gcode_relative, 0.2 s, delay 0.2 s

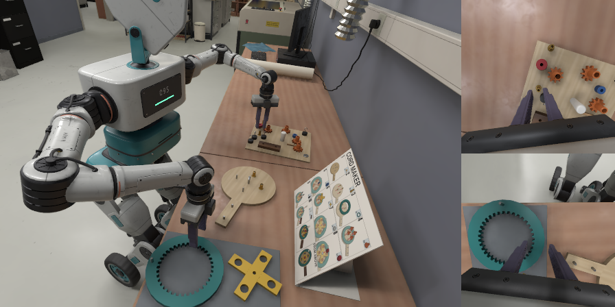R 424 -221 54, -1 0 -100, -16 99 0, 56. L 345 509 66, 0 0 -100, 80 60 0, 27. Base. Camera 690 -639 730, -32 74 -59, 89 45 8

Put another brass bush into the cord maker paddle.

T2 G91 G1 X-0.1 Y0.3 Z-1.6
